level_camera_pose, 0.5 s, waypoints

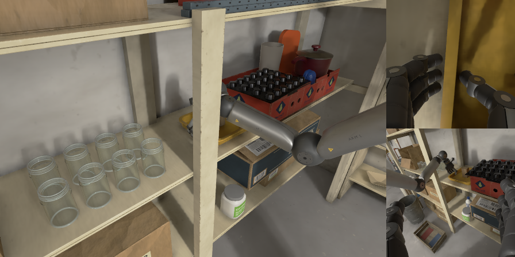R 848 216 819, -98 17 7, 9 13 99, 126, tips 0 -75 145, 23 74 147, 0 74 147, -23 74 147. L 21 552 873, -24 93 29, 76 -1 65, 23, tips 0 21 145, 23 -20 146, 0 -20 146, -23 -20 146. Camera 1568, 0 52 86, 100 1 0
R712554455402517507509513599126t500500500i500500500m500500500r500500500 L505638468476593529576499565023t500500500i500500500m500500500r500500500

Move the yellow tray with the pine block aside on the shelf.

L505639468476593529576499565009t500491498i500507499m500507499r500506500
